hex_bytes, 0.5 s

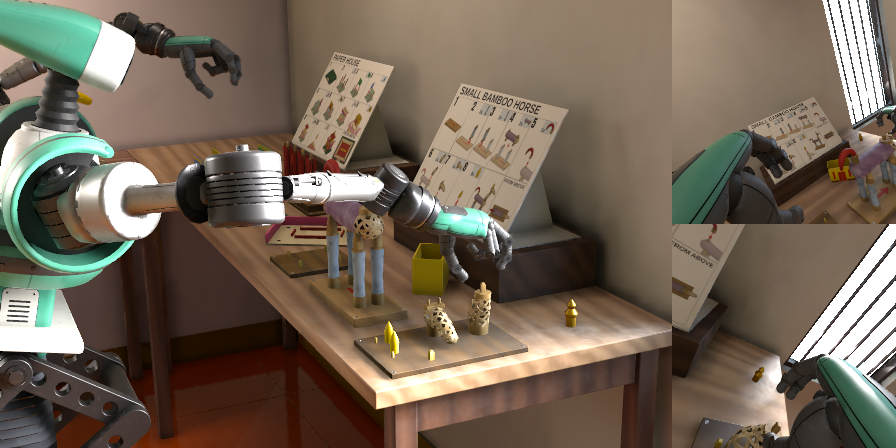R 216 516 1511, 30 94 16, 94 -32 10, 46, tips 15 17 124, 23 77 125, 6 78 125, -10 41 66, -22 39 59. L -235 271 1937, 46 83 -32, -89 44 -12, 39, tips 15 -20 124, 24 -74 125, 6 -74 125, -10 -41 66, -21 -39 60. Base. Camera 635, -1 28 96, 100 3 0

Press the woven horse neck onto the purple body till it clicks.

7CF78C95E7E78027FD87380080080080080080080080080080080080080080080080080080080080080097A800800800800800800800800800800800800800800800800800800
